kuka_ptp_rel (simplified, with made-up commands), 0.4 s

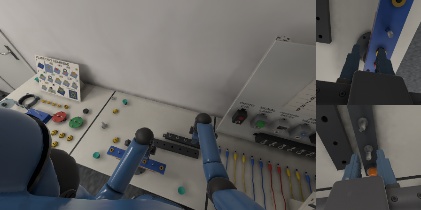R joints -18 21 69 0 -91 -72, 541 -69 72, 0 0 -100, 100 0 0, 30. L joints -12 -14 124 0 -110 -78, 334 161 140, 0 0 -100, -100 0 0, 30. Torso joints 838. Base. Camera 100 25 908, 59 20 -78, 32 -95 0

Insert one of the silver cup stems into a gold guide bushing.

R: PTP_REL {A1 -0.14, A2 0.16, A3 -4.50, A4 -0.07, A5 4.80, A6 0.14}
R: GRIP(0.0)
L: PTP_REL {A1 -1.99, A2 13.92, A3 -14.86, A4 0.00, A5 1.04, A6 1.99}
L: GRIP(30.1)
